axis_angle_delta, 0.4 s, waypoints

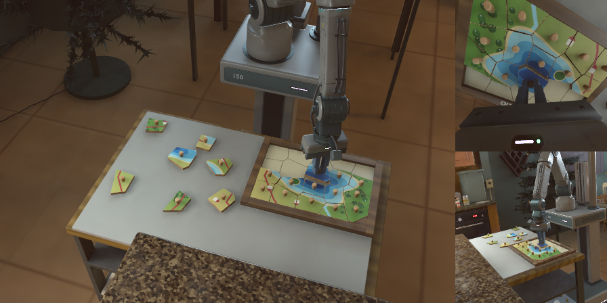R 436 253 841, 0 0 -100, 51 -86 0, 11. Base. Camera 1381 305 1864, -66 -22 -72, -32 95 0

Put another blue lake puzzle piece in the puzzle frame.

position: 0.0 0.0 -0.4; rotation: 0.08 -0.25 -0.96 0.1; gripper: 0.0
base: 0.0 0.0 0.0
